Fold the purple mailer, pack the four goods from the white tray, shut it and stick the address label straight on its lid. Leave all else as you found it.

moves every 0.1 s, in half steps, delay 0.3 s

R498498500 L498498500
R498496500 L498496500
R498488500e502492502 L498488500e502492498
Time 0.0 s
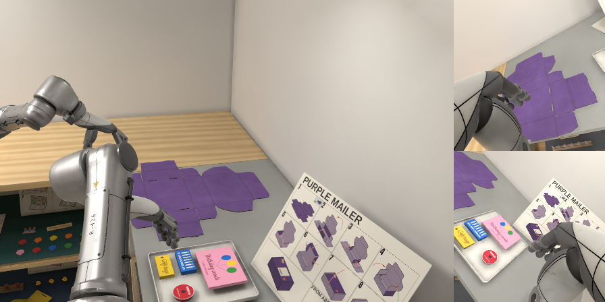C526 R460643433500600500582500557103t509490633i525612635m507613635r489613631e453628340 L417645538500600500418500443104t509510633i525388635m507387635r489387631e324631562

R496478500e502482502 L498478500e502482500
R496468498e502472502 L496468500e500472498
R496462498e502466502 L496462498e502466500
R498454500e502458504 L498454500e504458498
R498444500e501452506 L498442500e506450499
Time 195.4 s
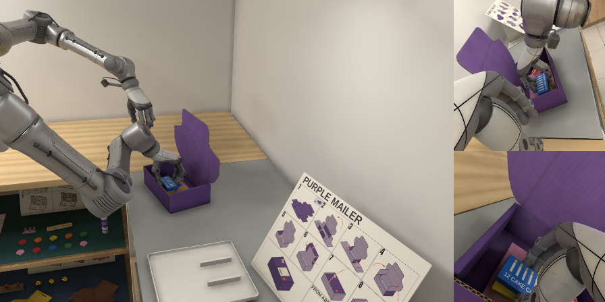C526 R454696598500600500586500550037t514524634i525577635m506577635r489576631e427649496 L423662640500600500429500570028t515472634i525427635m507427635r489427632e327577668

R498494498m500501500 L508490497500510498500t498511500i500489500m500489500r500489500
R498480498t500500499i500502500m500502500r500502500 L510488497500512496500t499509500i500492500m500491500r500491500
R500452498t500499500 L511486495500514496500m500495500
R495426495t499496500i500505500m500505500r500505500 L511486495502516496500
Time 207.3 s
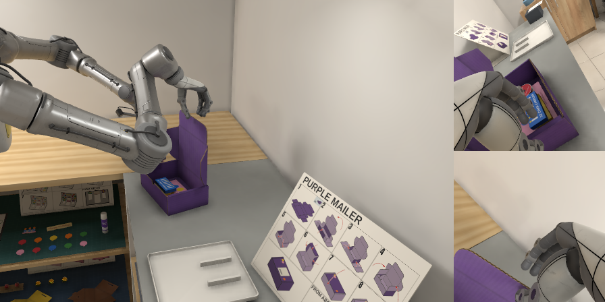C526 R478632598508600504585491551028t515529634i525572635m507573635r489574632e452620502 L439682611504600494446507584032t515474634i525425635m507426635r489425631e349597661

R498518498 L495522491
L495512493
R498502496 L497504496
hold
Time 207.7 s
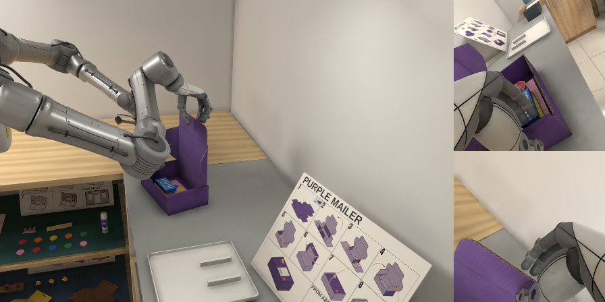C526 R478637598508600504585491551028t515529634i525572635m507573635r489574632e451623500 L438689609504600494446507584032t515474634i525425635m507426635r489425631e349601660

hold
Rt500503500i500498500m500498500r500498500 Lt501497500i500501500m500502500r500502500
Rt501506500i500495500m500495500r500494500 Lt501493500i500504500m500505500r500505500
Rm500495500 Lm500505500r500505500
Rt501505500i500495500m500495500r500494500 Lt501495500i500504500m500506500r500505500
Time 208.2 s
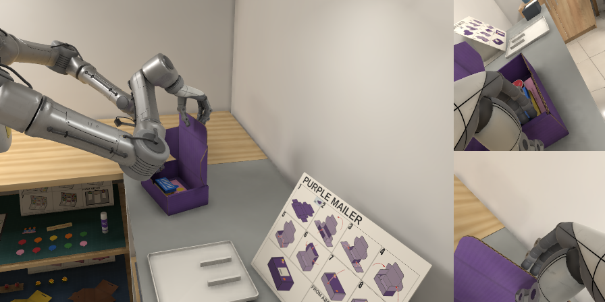C526 R477638598508600504585491551028t515529634i525572635m507573635r489574632e451624500 L437690609504600494446507584032t515474634i525425635m507426635r489425631e349602659

Rt501505500i500495500m500495500r500494500 Lt501496500i500504500m500506500r500505500
Rt501505500i500495500m500495500r500494500 Lt501496500i500504500m500506500r500505500
Rt501505500i500495500m500495500r500494500 Lt501496500i500504500m500506500r500505500
Rt501505500i500495500m500495500r500494500 Lt501496500i500505500m500506500r500505500
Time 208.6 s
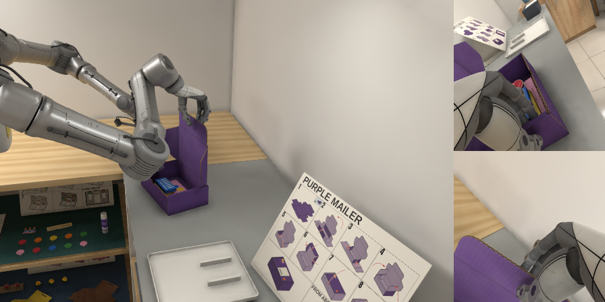C526 R478638598508600504585491551015t516535635i525567636m507567635r489567632e451624500 L437690609504600494446507584019t516466634i525430635m507432636r489431631e349602659

Rt501505500i500494500m500495500r500494500 Lt501496500i500505500m500506500r500505500
Rt501505500i500494500m500494500 Lt500501500i500505500m500501499r500505500
Rt500503499i500498499m500499499r500498499 Li500505500r500503500
Rt501512495i499495497m500498498r500496498 Lt500500499i500505500r500500499
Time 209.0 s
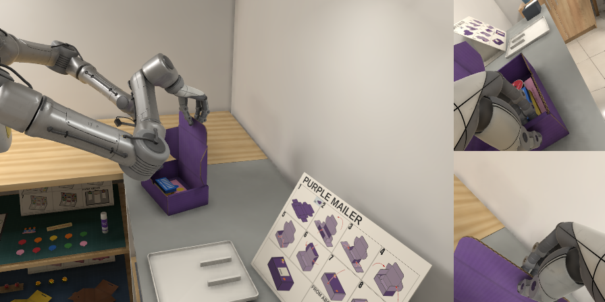C526 R478638598508600504585491551003t517541635i525560636m507561636r489559632e451624500 L437690609504600494446507584009t516463635i525435635m507439636r489437631e349602659

Rt502520492i498492496m499497497r500496498 Li500505500
Rt502522491i498490496m499495498 Lt501494499i500502499m499501500r500502499
Rt502521492 L498498498500498500500t501486496i499505497m499504499r500501500
Rt502520492i498490496m500495498 Lt502478493i498509496m499506498r500502499
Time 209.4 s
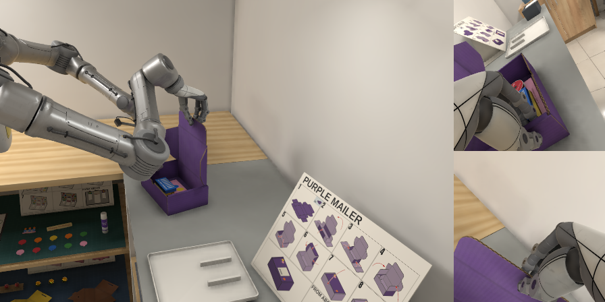C526 R477638598507600504585491552000t517542634i525558635m507558635r489558632e451624500 L437690609504600494446507584008t516464634i525440636m507439635r489439631e349602659

Rt502520492 Lt502478492i498511495m500506497r500503499
Rt502520492 Lt502479492m500506497
Rt502520492 Lt502479492i498511495
Rt502520492 Lt502479492
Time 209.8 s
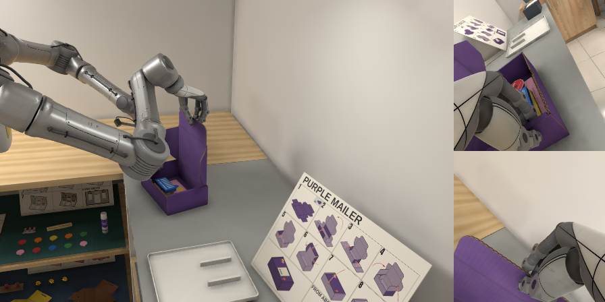C526 R478638598508600504585491552000t517543634i525557635m506558635r489558632e451624500 L437690609504600494445507583005t517461634i525441635m506440635r489439631e349602659

Rt502520492r500495498 Lt502479492r500504499
R498498498500500498500t501520492 Lt502479492
R495498495505500491500t501520492e501502488 Lt502479492
R489498491512500481500t501520492 Lt502479492i497511496
R485500488517500474500t501520492 Lt502479492r500504498
R486500486518500470500t501520492 Lt502479492
R483502488520500470500t501520492 Lt501479492
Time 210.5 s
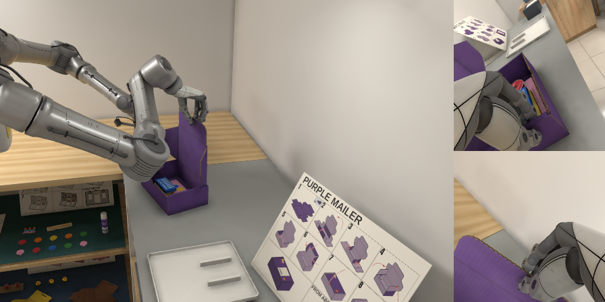C526 R477638598512599506585486552000t517543634i525557635m506558635r488558632e451624499 L437690609504600494445507583004t517461634i525441635m506440635r488439631e349602659

R483504488520500470500t501520492 Lt501480492
R483504488520500468500t501520492e490528469 Lt501480492
R482506486520502468500t501520492e490526469 Lt501480492
R480508485520502468500t501520492r500493497 Lt501480492
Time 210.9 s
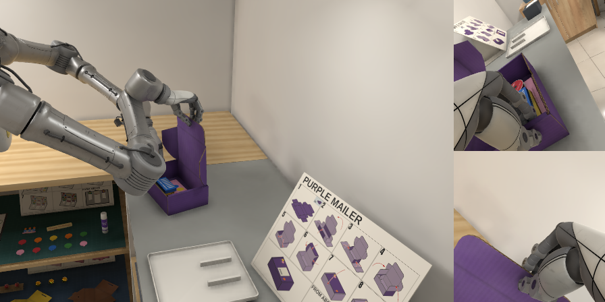C526 R475638596532593519579463549000t517543634i525557635m506558635r488558632e449630492 L437690609504600494445507583004t517461634i524441635m506440635r488439631e349602659

R480512483520500468500t501519492 Lt501480492
R480514483520500470500t501519492 Lt501480493
R480518483520500470500t500519492i497489495 Lt501480493
R480524483520502468500t500519493i497488495e483522476 Lt501480493
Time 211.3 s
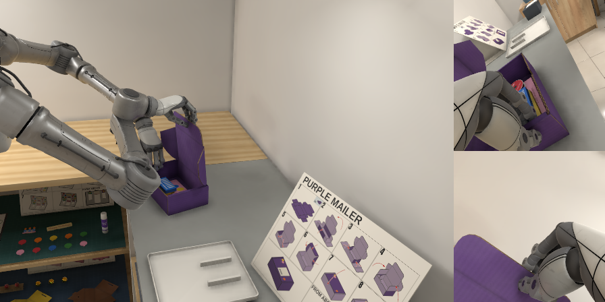C526 R472639594552580531568439542000t517544634i525558635m506559635r488559633e447636485 L437690609504600494445507583005t517461634i524441635m506440635r488439631e349602659

R478530483520502468500t500518493e484520480 Lt501480492
R480536483518502470500t500518493m500493497r501491496 Lt501480492
R482542484518500470500t500517493 Lt501480492
R486550486520500470500t502519493r501493497 Lt500480493
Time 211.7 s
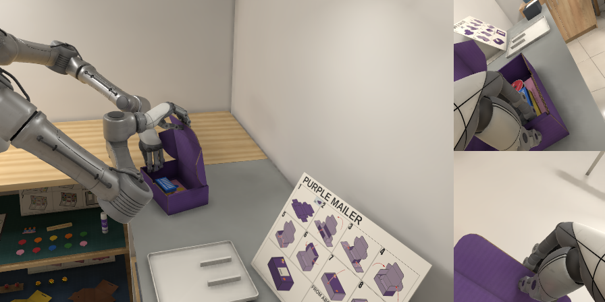C526 R467640592568561541552421532000t518544634i524559636m506559636r488560633e443641479 L437690609504600494445507583005t517461634i524441635m506440635r488439631e349602659

R487558488519500472500t502518493 Lt500480493
R489554491517502476500t502518493r500495498 Lt500480493
R491544491513502479500t502518492 Lt500480493
R495526493507500489500t502519492m499494497 Lt500480493
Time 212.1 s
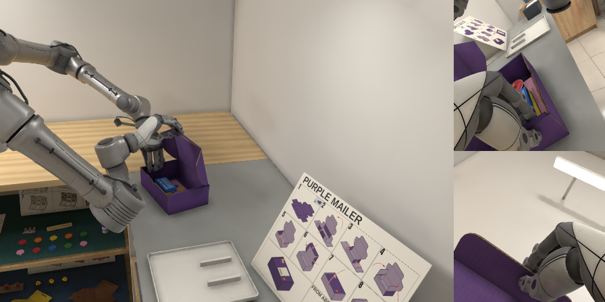C526 R463646589579538548532408520000t518546633i524559636m507560636r489560632e439645475 L437690609504600494445507583005t517462634i524441635m506440635r488439631e350603659

R500512498502500496500t502520491r500497499 Lt500480493
Rt502520491i499488495 Lt500480493
Rt502520491 Lt500480493
Rt502516494i499491497m500496498r500498499 Lt500484495i499508497m500505498r500503499
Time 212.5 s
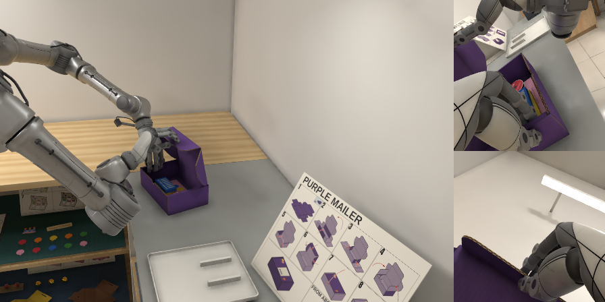C526 R461652588583524551520403513000t518544634i524559635m507559635r489558632e436648476 L437690609504600494445507583005t517462634i524441635m506440635r488439631e349603659

R504500498t501506498i499497499m500499499r500499500 L500496498t500495498i500503499m500502499r500501500
R500496496t500499500i499501500m500501500r500501500 L500494498t500501500i500499500m500499500r500499500
R487484488e505496495
R474470479i499501500m500501500r500501500e506496487 L498490498m500499500r500499500
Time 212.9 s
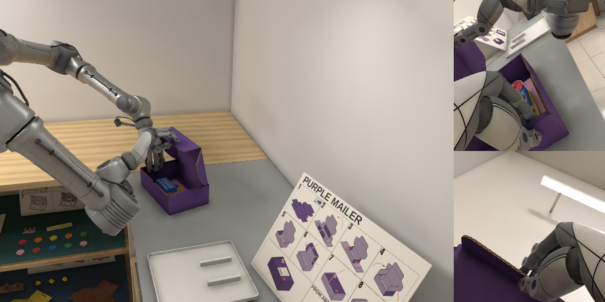C526 R461653588583523551520403513000t517544634i525559635m507559635r488558632e436648476 L437690609504600494445507583005t517462634i525441635m507440635r488440631e349603659

R476460469495498505500t500499500i499501500m500501500r500501500e512492469 L498474498t500500499i500499500m500499500r500498500
R485456460491492511500t500497500i500503500m500503500r500503500e522486452 L498458498t500502500i500497500m500497500r500497500
R503460456486486518500t499493500i500506500m500506500r500505499e534472436 L498446498t499507500i500491500m500493500r500493500
R519468456481482522500t498490500i501509500m500509500r500510499e541460428 L498440498500498500500t499509500i500489500m500490500r500490500
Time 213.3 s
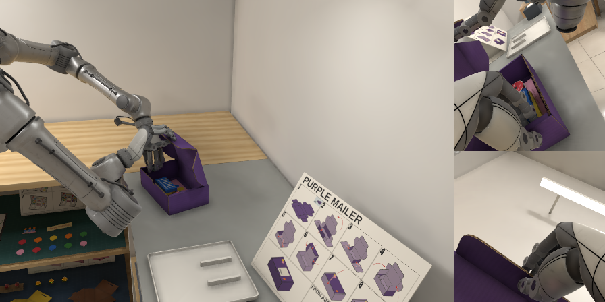C526 R458650586583524551520403513002t517543634i524561636m507561635r488560632e437648475 L437689609504600494445507583008t516464634i525439636m507439635r488438631e349602659

R529472457481482524500t498488500i501510500m500511500r500510499e545450427 L499436508498490500500t498510500i500488500m500488500r500489500
R529474459481480524500t498488500i501511500m500511500r500511500 L498438518498482498500t498510500i500489500m500488500r500489500
R529472459479480524500t498488500i500511500m500511500r500512500 L497442526497474496500t498511500i500489500m500489500r500489500
R529472459479480524500t498489500i500511500m500511500r500512500 L496448530495470495500t498511500i500489500m500489500r500489500
